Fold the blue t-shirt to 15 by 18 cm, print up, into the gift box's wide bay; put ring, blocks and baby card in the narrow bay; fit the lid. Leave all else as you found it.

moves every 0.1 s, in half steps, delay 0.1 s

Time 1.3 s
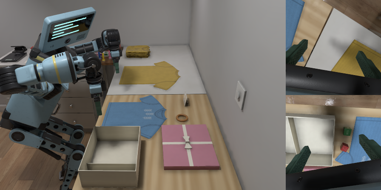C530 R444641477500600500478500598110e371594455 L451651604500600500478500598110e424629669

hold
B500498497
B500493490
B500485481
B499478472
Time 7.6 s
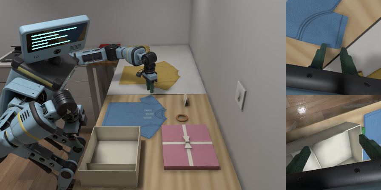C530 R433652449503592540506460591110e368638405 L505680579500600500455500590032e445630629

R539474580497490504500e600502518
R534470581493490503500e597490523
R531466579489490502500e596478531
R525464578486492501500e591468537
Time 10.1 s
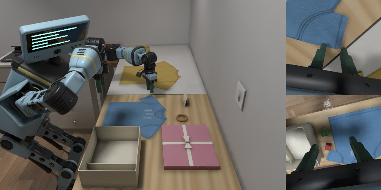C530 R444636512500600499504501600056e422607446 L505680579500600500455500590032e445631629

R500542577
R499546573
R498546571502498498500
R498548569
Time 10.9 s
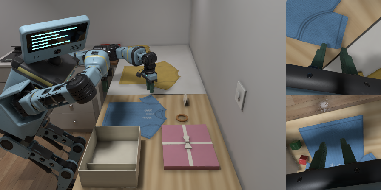C530 R443656543500600499504501600032e435611469 L505680579500600500455500590032e445630629

R496560558
R496564556
R497568552
R497566548
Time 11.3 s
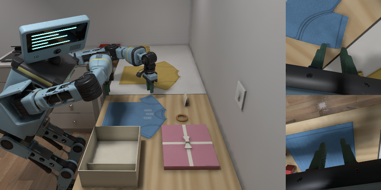C530 R443669556500600499504501600032e439618481 L505680579500600500455500590032e445630629

R497554538
R497538526
R498520512
hold
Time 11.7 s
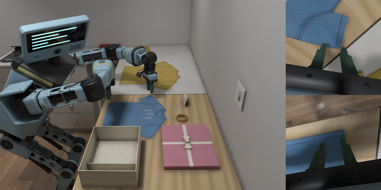C530 R442680563500600499504501600032e440623487 L505680579500600500455500590032e445630629

hold
hold
R502512502 L504516503
R503526505 L506530503
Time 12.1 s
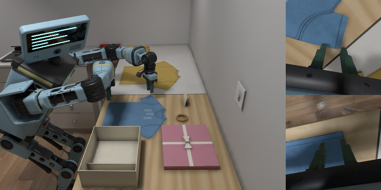C530 R442680563500600500504500600032e440623487 L505680579500600500456500590032e445631629

R503534505 L507536505
R503532505502502500500 L505532505500498500500
R501518504 L502520502
R500506500 L502506500500500500500
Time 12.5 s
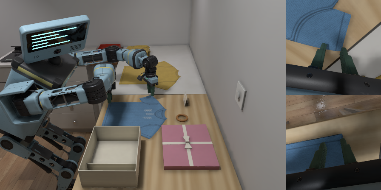C530 R443687564500600500504500600032e441627487 L506687580500600500455500589032e446634629

hold
hold
hold
R500502500 L500502500
R500504500 L498504500
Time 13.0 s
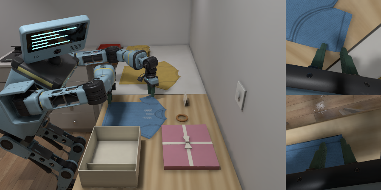C530 R443687564500600500505500600032e441627487 L506687580500600500455500589032e446634629

R500506500 L498506500
R500506500 L500506500
R500506500 L500508500
R500506500 L500508500
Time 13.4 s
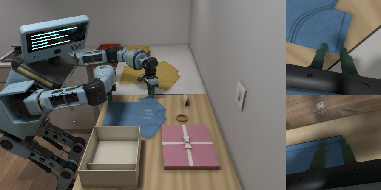C530 R443689564500600500505500600032e441628487 L506689580500600500455500589032e446635629

R500508502 L500506500
R500508502 L500506500
R500506500 L500506500
R500506498 L500506500
